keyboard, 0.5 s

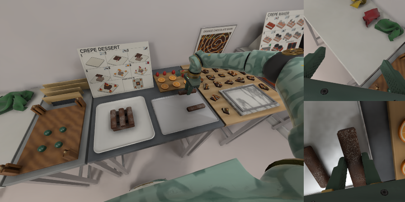R 224 486 489, 0 100 0, -21 0 98, 28. L -668 177 -62, -63 65 43, 57 1 82, 102. Base. Head -15 50. Camera 549, 0 77 64, 100 0 0

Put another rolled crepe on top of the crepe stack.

R> a113 r13 s44 q1 x1
